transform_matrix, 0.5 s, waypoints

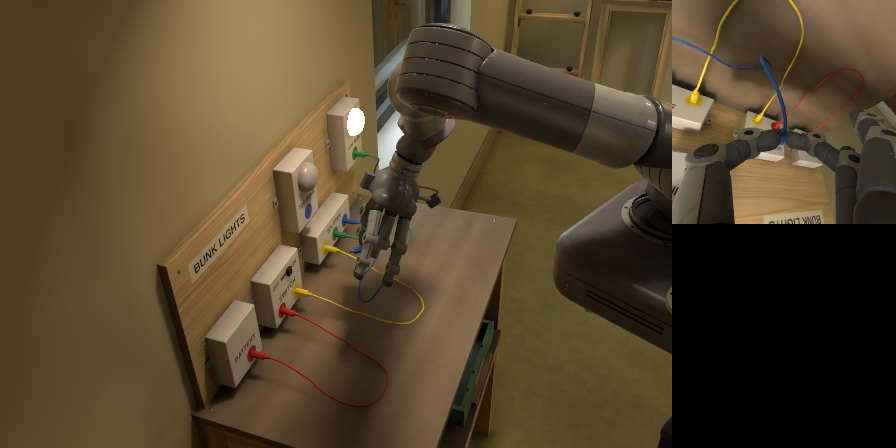R 549 191 186, 18 45 -88, -86 50 8, 6, tips 0 -17 159, 30 95 176, 0 12 160, -30 95 177. Camera -273 885 976, 66 -50 -56, -64 -76 -7
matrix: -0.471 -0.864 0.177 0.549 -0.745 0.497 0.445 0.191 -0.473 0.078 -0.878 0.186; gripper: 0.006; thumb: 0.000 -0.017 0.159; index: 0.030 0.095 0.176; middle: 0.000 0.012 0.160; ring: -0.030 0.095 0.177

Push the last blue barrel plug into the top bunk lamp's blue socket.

matrix: -0.779 -0.471 0.414 0.646 -0.377 0.879 0.292 0.160 -0.501 0.071 -0.862 0.189; gripper: 0.000; thumb: 0.000 0.003 0.145; middle: 0.000 -0.017 0.139; ring: -0.030 0.096 0.176
